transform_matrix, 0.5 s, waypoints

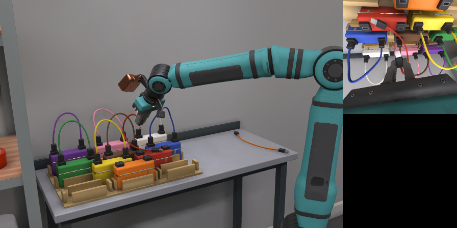R 636 201 225, 61 -7 -79, 8 100 -3, 19. Base. Camera -441 1145 645, 67 -69 -27, -72 -69 -3
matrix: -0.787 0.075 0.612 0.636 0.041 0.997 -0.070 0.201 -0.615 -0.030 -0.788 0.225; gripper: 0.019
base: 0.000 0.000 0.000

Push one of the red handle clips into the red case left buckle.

matrix: -0.478 0.319 0.818 0.620 0.157 0.948 -0.278 0.223 -0.864 -0.005 -0.503 0.154; gripper: 0.000
